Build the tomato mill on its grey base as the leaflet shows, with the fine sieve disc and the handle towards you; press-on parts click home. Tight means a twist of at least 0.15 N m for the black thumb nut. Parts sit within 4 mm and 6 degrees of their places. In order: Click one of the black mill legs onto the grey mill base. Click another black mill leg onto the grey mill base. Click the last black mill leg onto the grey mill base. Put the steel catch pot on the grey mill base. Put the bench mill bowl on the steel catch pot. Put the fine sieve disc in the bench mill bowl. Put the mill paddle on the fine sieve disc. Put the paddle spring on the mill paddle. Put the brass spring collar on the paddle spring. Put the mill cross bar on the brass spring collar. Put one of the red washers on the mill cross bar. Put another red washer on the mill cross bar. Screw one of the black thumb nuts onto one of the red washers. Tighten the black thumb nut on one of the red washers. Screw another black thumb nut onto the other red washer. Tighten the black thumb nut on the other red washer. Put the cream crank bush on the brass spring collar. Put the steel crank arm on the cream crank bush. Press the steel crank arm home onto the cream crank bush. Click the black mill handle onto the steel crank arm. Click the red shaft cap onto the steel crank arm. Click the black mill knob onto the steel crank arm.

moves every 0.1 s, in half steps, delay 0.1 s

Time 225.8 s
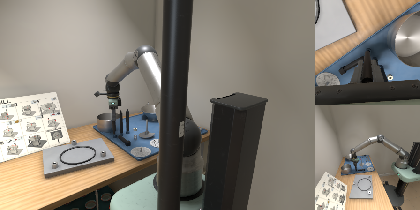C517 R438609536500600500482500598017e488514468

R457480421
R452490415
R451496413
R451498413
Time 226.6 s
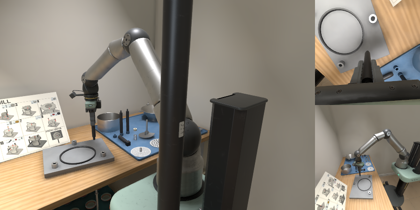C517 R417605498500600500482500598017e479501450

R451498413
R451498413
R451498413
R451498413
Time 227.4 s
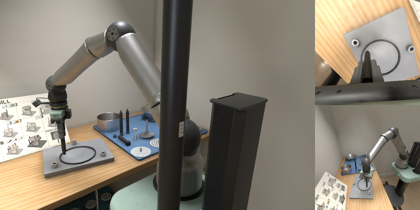C517 R395604460500600500482500598017e468498434

R478500462
R489500481
hold
hold
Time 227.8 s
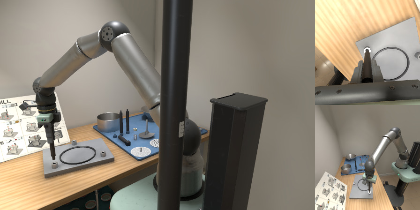C517 R391604452500600500482500598017e466498432

hold
hold
R503504501
R503510501
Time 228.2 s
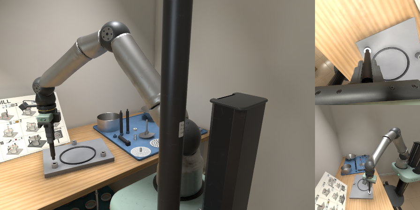C517 R391604452500600500482500598017e466498432

R500512500
R500512500
R500510500
R500510500
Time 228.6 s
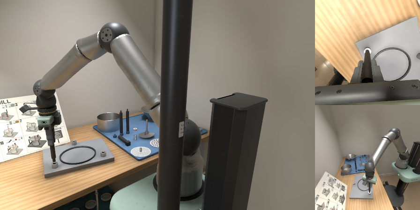C517 R392607452500600500482500598017e465499433

R500510500
R500510500
R500510500
R500510500
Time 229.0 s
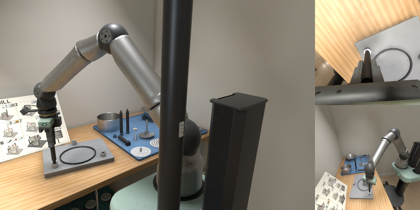C517 R392609452500600500482500598017e464500433

R500510500
R500508500
R500508500
R500510500
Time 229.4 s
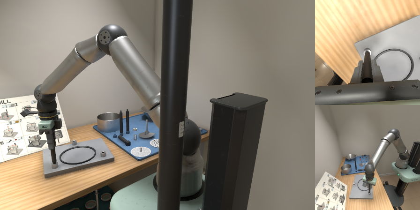C517 R392612452500600500482500598017e463501434

R500510500
R500508500
R500508500
R500512500
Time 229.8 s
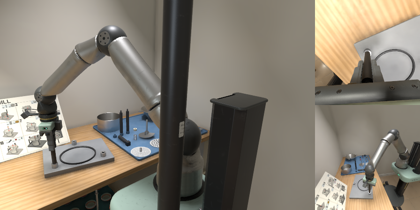C517 R392613452500600500482500598017e463502434

R500516500
R500522500
R500524500
R500528500
R500530500
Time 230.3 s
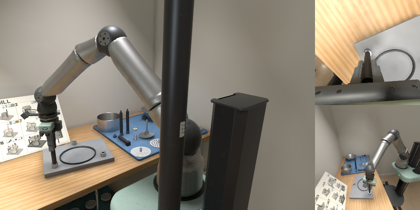C517 R392613452500600500482500598017e463502434

R498502501
hold
hold
hold
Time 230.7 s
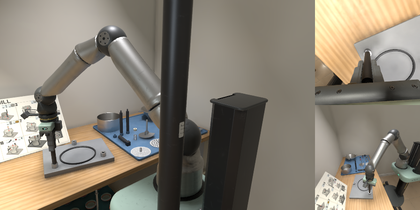C517 R392613452500600500482500598017e463502434

hold
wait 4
R500502500500500500513
hold
hold
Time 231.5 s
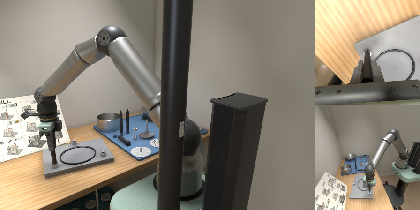C517 R392613452500600500482500598030e463502434

hold
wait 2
R500478500
R500454500
R500430500
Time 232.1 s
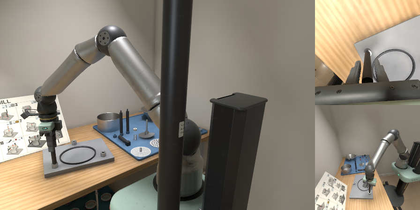C517 R392610452500600500482500598030e465500433

R501418502
R507424512
R515440526500500500506
R529462550
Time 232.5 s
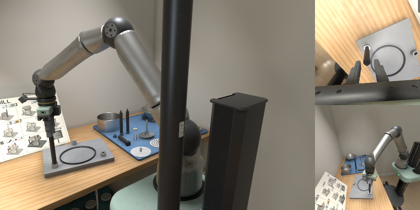C517 R393593454500600500482500598030e471494431

R543480572
R552494583
R554502587
R552506588
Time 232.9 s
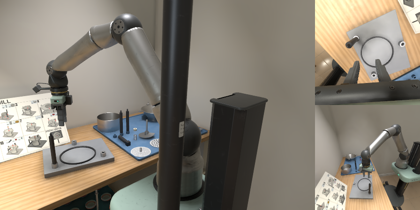C517 R402589470500600500482500598036e478493436

R552508588
R554508587
R552506588
R552506588
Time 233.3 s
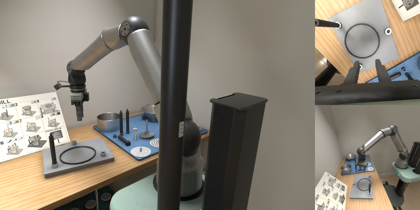C517 R414591490500600500482500598036e482495444

R552506588
R552504588
R553506585
R554506587
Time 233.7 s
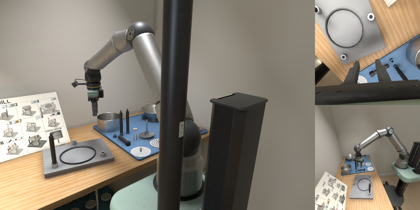C517 R426592510500600500482500598036e486499453

R552506588
R552506588
R551506586
R551506582
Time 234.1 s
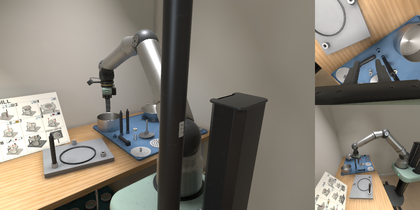C517 R438593529500600500482500598036e490506462

R546506577
R536506560
R524504539
R511500519
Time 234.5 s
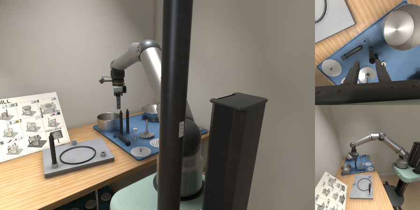C517 R447595544500600500482500598036e492514470

hold
hold
hold
hold
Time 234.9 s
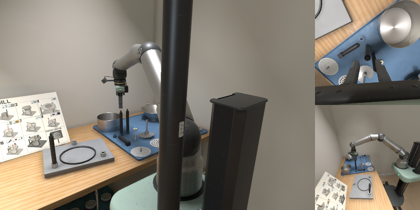C517 R448595546500600500482500598036e492514470

R500512500
R502528499
R502558499
R500578500
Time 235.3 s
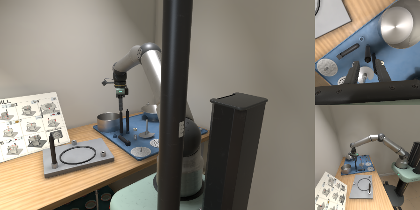C517 R448602546500600500482500598036e492516471

R498578501
R500566500
R500548500
R500530500
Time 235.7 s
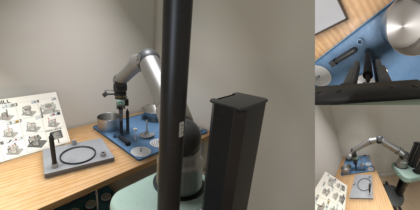C517 R448616546500600500482500598036e491522474

R500514500
hold
hold
R500500500500500500464
hold
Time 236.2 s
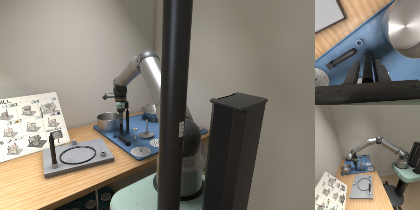C517 R448618546500600500482500598036e491522475

hold
hold
hold
hold
R499476498
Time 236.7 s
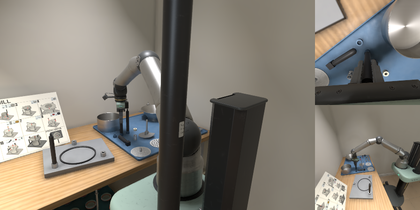C517 R448618546500600500482500598017e491522475

R492452493
R473436481
R453434467
R437446453
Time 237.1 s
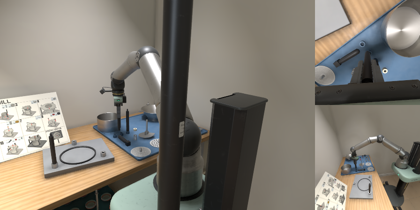C517 R442606542500600500482500598017e489516470

R425464444
R418482441
R417494439
R415504440
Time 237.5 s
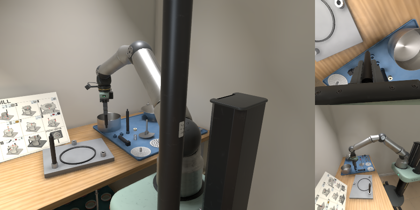C517 R425601528500600500482500598017e481513464

R415510440
R417514439
R417516439501498502500
R421518441
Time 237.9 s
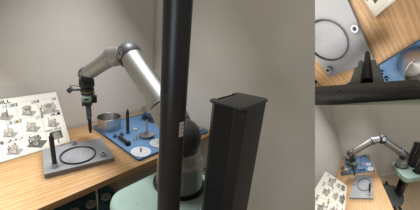C517 R406603515500600500481500598017e471515459

R426518447
R444514458
R462510473
R481504488
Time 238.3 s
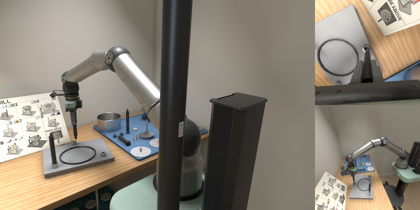C517 R393607505500600501481499598017e463519455

hold
hold
hold
R502502499
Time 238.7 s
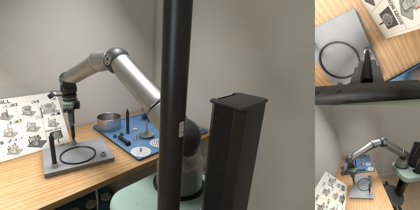C517 R392607505499600500481499598017e463519455

R502506499
R503508501
R503510501
R500510500
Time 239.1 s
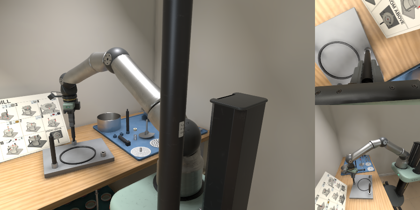C517 R393609505499600500481499598017e463520455

R499510498
R500510500
R500510500
R500510500
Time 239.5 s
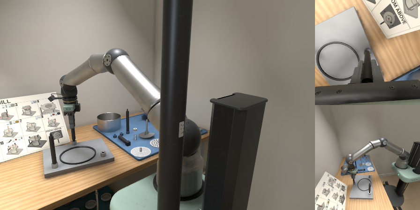C517 R392611505499600500481499598017e462521456

R500508500
R500508500
R500510500
R500510500
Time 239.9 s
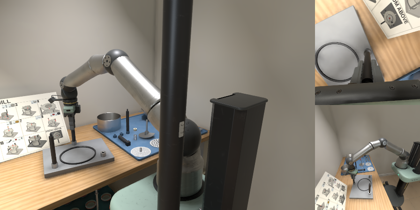C517 R392613505499600500481499598017e462522456

R500510500
R500514500
R500518500
R500522500
